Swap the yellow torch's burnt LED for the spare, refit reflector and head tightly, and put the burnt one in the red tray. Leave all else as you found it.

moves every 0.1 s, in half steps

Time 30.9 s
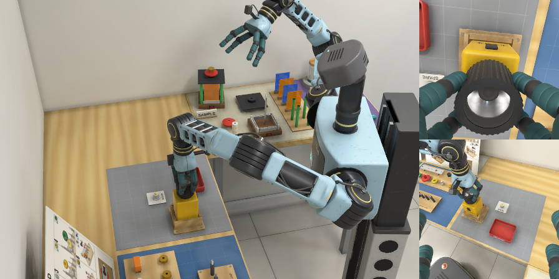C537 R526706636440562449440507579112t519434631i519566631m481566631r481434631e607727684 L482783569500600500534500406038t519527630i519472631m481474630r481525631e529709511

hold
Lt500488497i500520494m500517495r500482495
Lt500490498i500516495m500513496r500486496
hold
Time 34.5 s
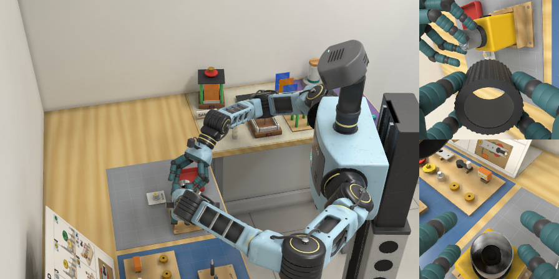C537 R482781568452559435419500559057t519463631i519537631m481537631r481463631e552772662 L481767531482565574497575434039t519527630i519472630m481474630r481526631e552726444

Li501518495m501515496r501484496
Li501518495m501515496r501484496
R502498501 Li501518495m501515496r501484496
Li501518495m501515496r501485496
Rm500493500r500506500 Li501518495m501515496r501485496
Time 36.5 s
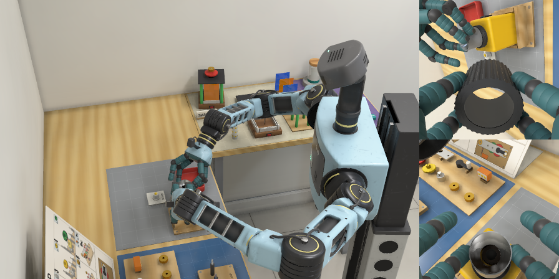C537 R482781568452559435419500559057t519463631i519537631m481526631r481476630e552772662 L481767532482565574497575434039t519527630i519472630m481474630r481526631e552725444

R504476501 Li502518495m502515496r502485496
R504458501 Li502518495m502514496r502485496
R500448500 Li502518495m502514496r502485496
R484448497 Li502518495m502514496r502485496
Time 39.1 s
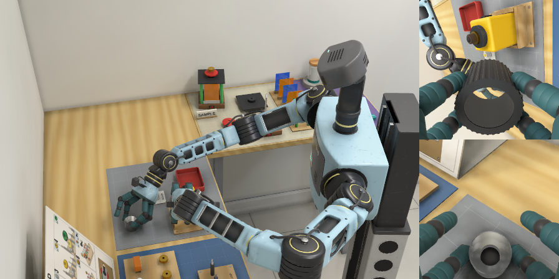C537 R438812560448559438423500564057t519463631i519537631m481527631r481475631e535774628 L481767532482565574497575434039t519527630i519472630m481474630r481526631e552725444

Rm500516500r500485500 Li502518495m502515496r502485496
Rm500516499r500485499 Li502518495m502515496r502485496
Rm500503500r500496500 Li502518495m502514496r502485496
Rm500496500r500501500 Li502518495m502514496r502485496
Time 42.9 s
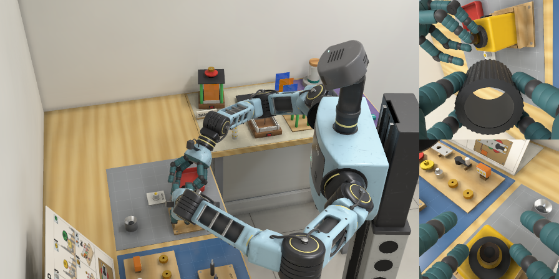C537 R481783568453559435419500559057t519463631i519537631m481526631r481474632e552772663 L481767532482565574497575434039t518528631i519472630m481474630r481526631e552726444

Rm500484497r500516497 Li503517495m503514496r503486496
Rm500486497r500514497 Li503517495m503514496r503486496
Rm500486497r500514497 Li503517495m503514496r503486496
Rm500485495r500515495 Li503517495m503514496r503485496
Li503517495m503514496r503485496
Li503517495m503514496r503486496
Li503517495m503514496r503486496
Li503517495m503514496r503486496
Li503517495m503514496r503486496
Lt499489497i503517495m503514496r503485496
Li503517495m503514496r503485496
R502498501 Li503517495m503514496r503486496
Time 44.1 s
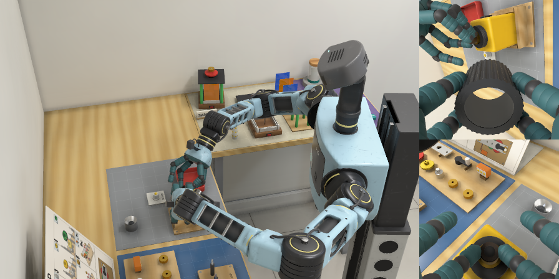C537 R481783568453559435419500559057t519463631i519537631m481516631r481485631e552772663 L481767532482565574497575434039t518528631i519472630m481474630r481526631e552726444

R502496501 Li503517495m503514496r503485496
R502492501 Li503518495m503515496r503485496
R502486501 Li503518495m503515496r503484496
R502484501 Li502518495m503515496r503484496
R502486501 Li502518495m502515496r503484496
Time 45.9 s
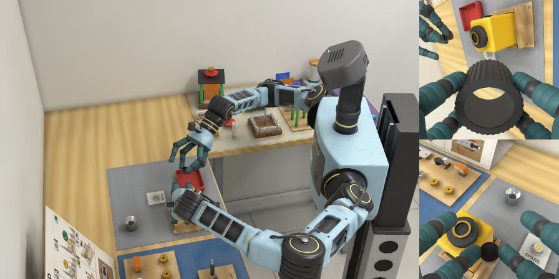C537 R481777586444561444429500571057t519463631i519537631m481516631r481485631e558766671 L481767532482565574497575434039t518528631i519472630m481474630r481526631e552726444

R502542618502530501500 Li502517495m502514496r502485496
R501562608502526501500 Li502517495m502514496r502485496
R503580597499524502500 Li502517495m502514496r502485496
R502596578499520502500 Li502517495m502514496r502485496
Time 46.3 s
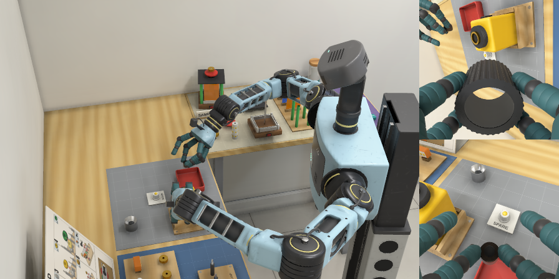C537 R481786603436560452440500580057t519463631i519537631m481516631r481485631e573761680 L481767532482565574497575434039t518528631i519472630m481474630r481526631e552726444

R504608560499516502500 Li502517495m502514496r502485496
R502604539500510500500 Li502517495m502514496r502485496
R503592522 Li502517495m502514496r502485496
R503574509 Li502517495m502514496r502485496
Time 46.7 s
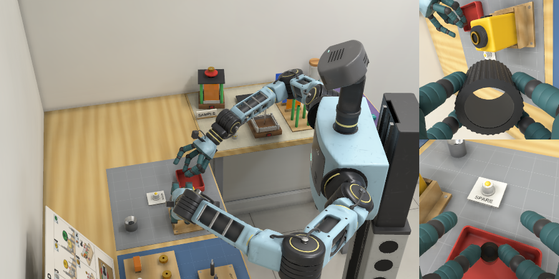C537 R481806612433560456446500584057t519463631i519537631m481516631r481485631e579762681 L481767532482565574497575434039t518528631i519472630m481474630r481526631e552726444

R503558503502502501500 Li502517495m502514496r502485496
R503542499 Li502517495m502514496r502485496
R503528499 Li502517495m502514496r502485496
R503516499 Li502517495m502514496r502485496
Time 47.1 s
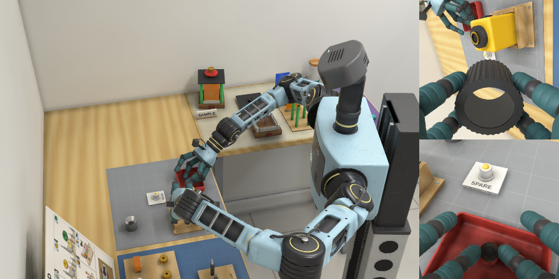C537 R481813612432560457446500584057t519463631i519537631m481516631r481485631e579766680 L481767532482565574497575434039t518528631i519472630m481474630r481526631e552726444

Li502517495m502514496r502485496
Li502517495m502514496r502485496
Li502517495m502514496r502485496
Li502517495m502514496r502485496
Rm500502499r500499499 Lt500489497i502517495m502514496r502485496
Rm500511499r500490499 Li502517495m502514496r502485496
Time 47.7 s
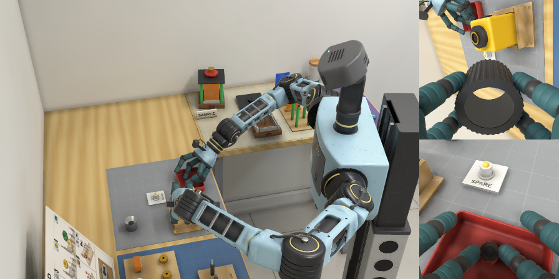C537 R481814612432560457446500584057t519463631i519537631m481517630r481484630e579766680 L481767532482565574497575434039t519527631i519472630m481474630r481526631e552726445

Rm500510499r500491499 Li502517495m502514496r502485496
Rm500512500r500489499 Li502517495m502514496r502485496
Rm500506501r500493501 Li502518495m502515496r502485496
Rm500502501r500497501 Lt499489497i502518495m502515496r502485496
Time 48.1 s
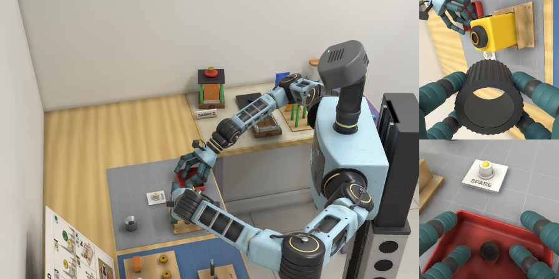C537 R481814612432560457446500584057t519463631i519537631m481529630r481473630e579766680 L481767532482565574497575434039t519527631i519472630m481474630r481526631e552726444

Rm500499501 Li502518495m502515496r502485496
Li502518495m502515496r502484496
Lt499488497i502519494m502515495r502484495
Li502519494m502516495r502484495
Li502519494m502516495r502483495
Li502519494m502516495r502483495
Li502519494m502516495r502483495
Li502519494m502516495r502483495
R502496501t500505500i500495500r500499500 Li502519494m502516495r502483495
R502480501 Li502519494m502516495r502483495
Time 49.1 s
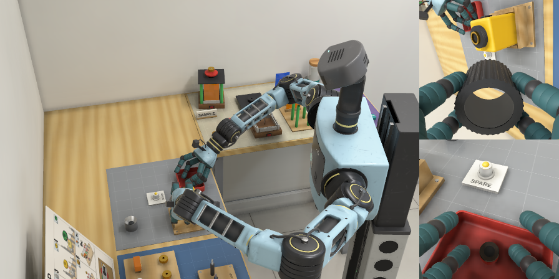C537 R481814612432560457446500584053t519466631i519535631m481527631r481472631e579766680 L481767532482565574497575434039t518527630i519472630m481474630r481526631e552726444

R501458498t500505500i500495500 Li502519494m502516495r502483495
R488446490500498500500t500505500i500495500 Li502519494m502516495r502483495
R473446479500494500500t500502500i500497500m500498499r500502500 Li502519494m502516495r502483495
R445458462497490501500t500509498i500486497m500486496r500514497 Li502519494m502516495r502483495
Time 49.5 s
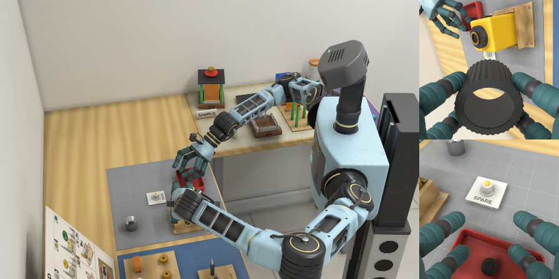C537 R478805610433560456445500583042t519471631i519529631m481526631r481473631e577765680 L481767532482565574497575434039t518527630i519472630m481474630r481526631e552726444

R421472444497486503500t500503500i500496500m500496500r500504500 Li502519494m502516495r502483495
R408490433497484503500t500500501i500501501m500504501r500497501 Li502519494m502516495r502483495
R409508431499484504500 Li502519494m502516495r502483495
R430518444499488504500r500495501 Li502519494m502516495r502483495
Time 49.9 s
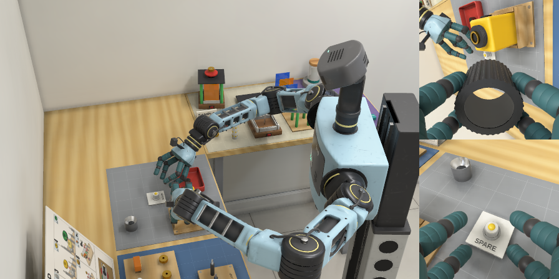C537 R462804598437558449437500578039t519472631i519527631m481526631r481474631e563773670 L481767532482565574497575434039t518527630i519472630m481474630r481526631e552726445

R455524463i500501500 L504498499502500501500i502519494m502516495r502483495
R479518481499498502500 Li502519494m502516495r502483495
R494510494 Li502519494m502516495r502483495
L502498501i502519494m502516495r502483495
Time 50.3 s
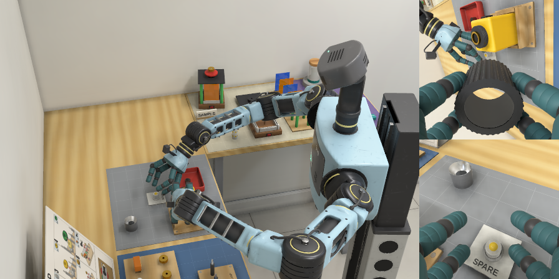C537 R458807595438558447436500577039t519472631i519528631m481527631r481473631e557775664 L481767532482564575496575434039t518527630i519472630m481474630r481526631e552726444

Li502519494m502516495r502483495
Li502519494m502516495r502483495
R502500501 Li502519494m502516495r502483495
R498506499 Li502519494m502516495r502483495
R495514496 Li502519494m502516495r502483495
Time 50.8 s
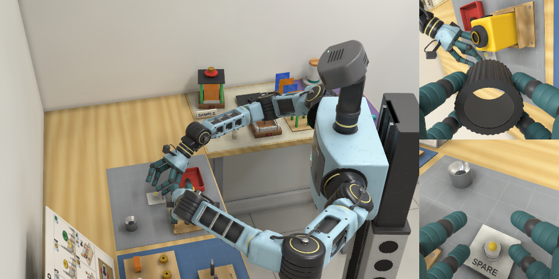C537 R458807595437558447436500577039t519472631i519528631m481527631r481473631e557776664 L481767532482564575497575434039t518527630i519472630m481474630r481526631e552726444

R491522495 Li502519494m502516495r502483495
R487528494 Li502519494m502516495r502483495
R489526494 Li502519494m502516495r502483495
R492518498 Li502519494m502516495r502483495
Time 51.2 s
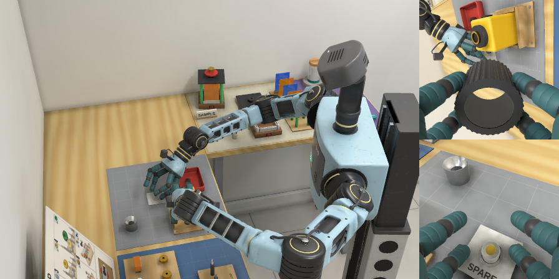C537 R455812594438558447436500577039t519472631i519528631m481527631r481473631e556777662 L481767532482564575497575434039t518527630i519472630m481474630r481526631e552726444

R496510499 Li502519494m502516495r502483495
Li502519494m502516495r502483495
Li502519494m502516495r502483495
Li502519494m502516495r502483495
Li502519494m502516495r502483495
Rm500494500r500506500 Li502519494m502516495r502483495
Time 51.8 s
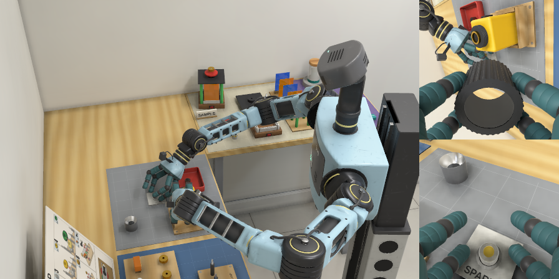C537 R455813594437558447436500577039t519472631i519528631m481527631r481473631e555778661 L481767532482564575497575434039t518527630i519472630m481474630r481526631e552726444

Rm500488499r500513499 Li502519494m502516495r502483495
Rm500485497r500515497 Li502519494m502516495r502483495
Rm500485497r500515497 Li502519494m502516495r502483495
Rm500486497r500515496 Li502519494m502516495r502484495
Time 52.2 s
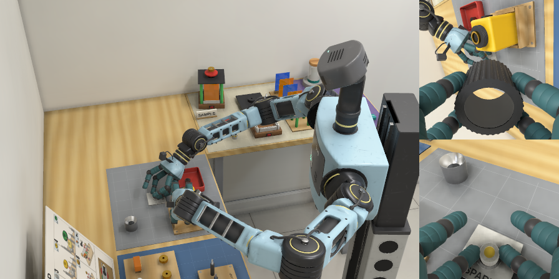C537 R455813594437558447436500577039t519472631i519528631m481516630r481484630e555778661 L481767532482564575497575434039t518527630i519472630m481474630r481526631e552726444

Rm500485496r500515495 Li502519494m502516495r502484495
Rm500485495r500516494 Li502519494m502516495r502483495
Rm500485494 Li502519494m502516495r502483495
Li502519494m502516495r502483495
Li502519494m502516495r502483495
Li502519494m502516495r502483495
Li502519494m502516495r502483495
Li502519494m502516495r502484495
Li502519494m502516495r502484495
R502498501 Li502519494m502516495r502483495
R502488501 Li502519494m502516495r502483495
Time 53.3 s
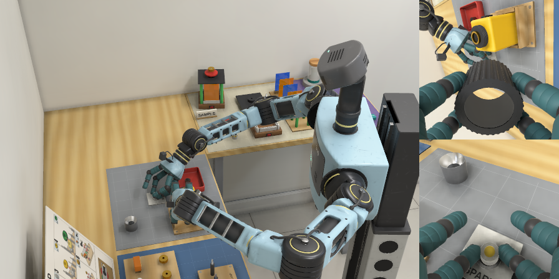C537 R455813594437558448436500577039t519472631i519528631m481516631r481485631e555778661 L481767532482564575497575434039t518527630i519472630m481474630r481526631e552726444

R503474499 Li502519494m502516495r502483495
R504454499 Li502519494m502516495r502483495
R506434495500498500500 Li502519494m502516495r502484495
R514410490500496500500 Li502519494m502516495r502484495
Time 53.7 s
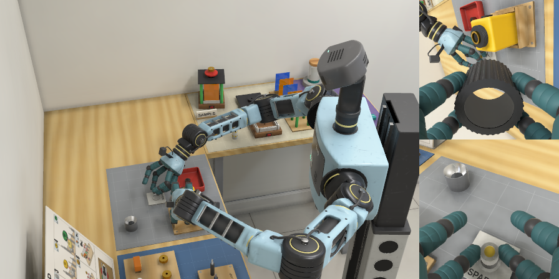C537 R455807593437558448436500577039t519472631i519528631m481516631r481485631e555776662 L481767532482564575497575434039t518527630i519472630m481474630r481526631e552726444

R523388480500494500500 Li502519494m502516495r502483495
R538380468500490500500 Li502519494m502516495r502483495
R553384452500486500500 Li502519494m502517495r502483495
R569402436500482500500 Li502519494m502516495r502484495
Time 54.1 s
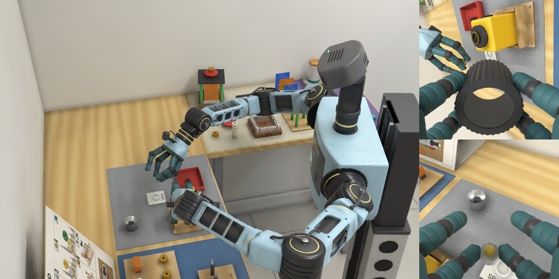C537 R460787588440558445432500573039t519472631i519528631m481516631r481485631e553770665 L481767532482564575497575434039t518527630i519472630m481474630r481526631e552726444

R581420425500478500500 Li502519494m502516495r502484495
R589448417500476500500 Li502519494m502516495r502484495
R589472417498476499500 Li502519494m502516495r502483495
R574500431498480499500 Li502519494m502517495r502483495
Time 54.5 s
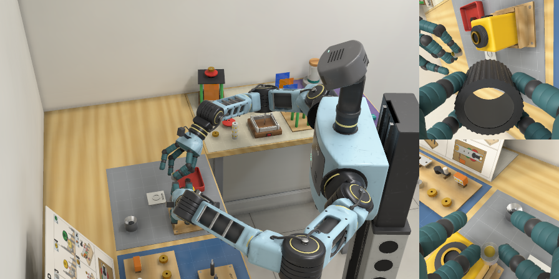C537 R475777575447558438423499564039t519472631i519528631m481516631r481485631e551768664 L481767532482564575496575434039t518527630i519472630m481474630r481526631e552726444

R553518452498484499500 Li502519494m502517495r502483495
R529526474 Li502519494m502516495r502484495
R514524490 Li502519494m502516495r502484495
R505516497 Li502519494m502516495r502484495
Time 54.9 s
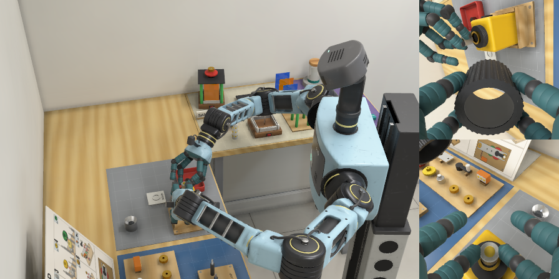C537 R481780568451557434419500559039t519472631i519528631m481516631r481485631e552770664 L481767532482564575497575434039t518527630i519472630m481474630r481526631e552726444

Li502519494m502517495r502483495
Li502519494m502517495r502483495
Li502519494m502517495r502484495
Li502519494m502516495r502484495
Li502519494m502516495r502484495
Li502519494m502516495r502484495
R502500501 Li502519494m502517495r502484495
R502502501 Li502519494m502517495r502484495
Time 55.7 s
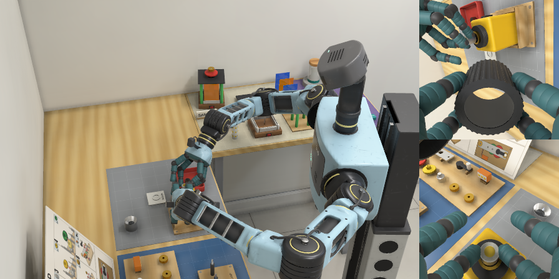C537 R481781568452557434419500559039t519472631i519528631m481516631r481485631e552771664 L481767532482564575497575434039t518527630i519472630m481474630r481526631e552726444

R502504501 Li502519494m502517495r502483495
R502506501 Li502519494m502517495r502484495
R502506501 Li502519494m502516495r502484495
R502508501 Li502519494m502516495r502484495
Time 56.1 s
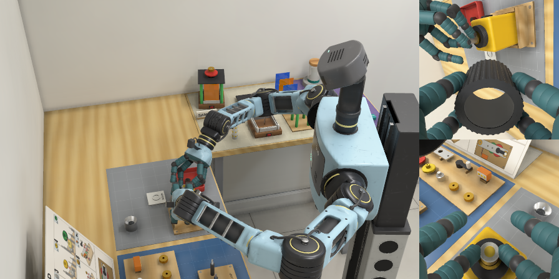C537 R481782568452557434419500559039t519472631i519528631m481516631r481485631e552771664 L481767532482564575497575434039t518527630i519472630m481474630r481526631e552726444

R502508501 Li502519494m502517495r502484495
R504508501 Li501519494m502517495r502484495
R504506501 Li501519494m501517495r502484495
R504506501 Li501519494m501517495r502484495
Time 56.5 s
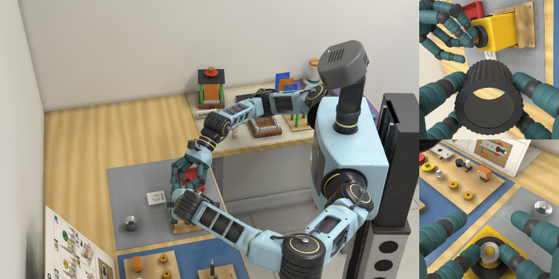C537 R481784568452557434419500559039t519472631i519528631m481516631r481485631e553771664 L481767532482564575496575434039t518527630i519472630m481474630r481526631e552726444

R502504501 Li501519494m501517495r501484495
Li501519494m501517495r501484495
Li501519494m501517495r501484495
Lt500488497i501519494m501516495r501484495
Rm500502499r500500499 Li501519494m501516495r501484495
Rm500511500r500490500 Li501519494m501517495r501484495
Rm500510499r500491499 Li501519494m501516495r501484495
